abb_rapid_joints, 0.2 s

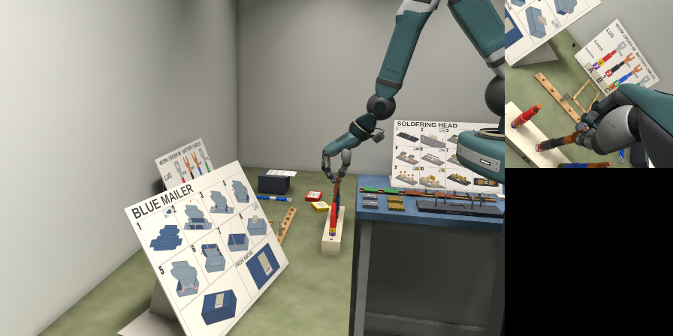R joints 19 25 141 -21 -12, 449 -129 1009, -5 -11 -99, 98 -17 -3, 0, tips 16 41 124, 24 54 125, 6 53 125. Torso joints 778. Base. Camera 657 1064 1339, 3 -97 -25, -100 -3 0
MoveAbsJ [19.4,24.8,140.5,-21.3,-11.9], vmax, fine, tool0;
g_MoveTo 0.0;
Set_thumb [15.6,40.7,124.4];
Set_index [24.0,54.0,125.0];
Set_middle [6.4,52.5,125.3];
Set_torso [777.7];
Set_base [0.0,0.0,0.0];

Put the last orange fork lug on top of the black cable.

MoveAbsJ [18.9,25.8,140.2,-21.9,-14.6], vmax, fine, tool0;
Set_thumb [16.1,49.8,121.2];
Set_index [22.9,49.4,123.3];
Set_middle [6.3,47.0,122.4];
